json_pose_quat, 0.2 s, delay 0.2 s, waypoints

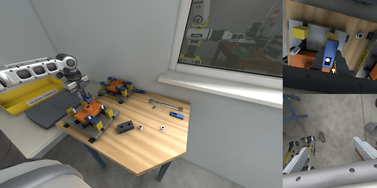R 269 -419 206, 0 0 -100, -7 -100 0, 110. L 354 518 106, 0 1 -100, 100 1 0, 26. Base. Camera 118 37 456, 71 34 -61, 43 -90 0
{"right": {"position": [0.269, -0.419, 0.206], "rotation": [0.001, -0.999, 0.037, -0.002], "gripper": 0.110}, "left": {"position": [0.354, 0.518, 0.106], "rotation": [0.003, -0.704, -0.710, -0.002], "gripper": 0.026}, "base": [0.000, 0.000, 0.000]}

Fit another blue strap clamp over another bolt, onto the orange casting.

{"right": {"position": [0.269, -0.419, 0.205]}, "left": {"position": [0.354, 0.518, 0.090], "rotation": [0.000, -0.705, -0.709, 0.002], "gripper": 0.000}}
